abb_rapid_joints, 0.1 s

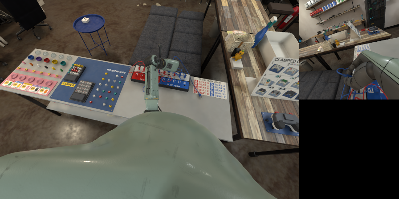R joints -13 26 83 -46 -78 128, 790 -3 177, 78 0 -62, -11 -98 -14, 0, tips 19 44 148, 22 71 150, 8 54 76, -13 51 68. Torso joints 616. Base. Camera 93 15 847, 45 11 -88, 23 -97 0
MoveAbsJ [-12.9,25.6,82.7,-46.1,-77.9,128.1], vmax, fine, tool0;
g_MoveTo 0.0;
Set_thumb [19.3,43.6,148.0];
Set_index [22.4,70.9,150.3];
Set_middle [8.4,53.9,75.9];
Set_ring [-13.5,51.3,67.7];
Set_torso [616.5];
Set_base [0.0,0.0,0.0];

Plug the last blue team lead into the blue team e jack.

MoveAbsJ [-12.7,25.5,82.9,-46.0,-77.9,127.8], vmax, fine, tool0;
Set_thumb [21.4,63.0,141.1];
Set_index [24.8,50.2,142.4];
Set_middle [8.3,53.9,76.1];
Set_ring [-13.5,51.0,68.2];
Set_base [0.1,0.0,0.0];
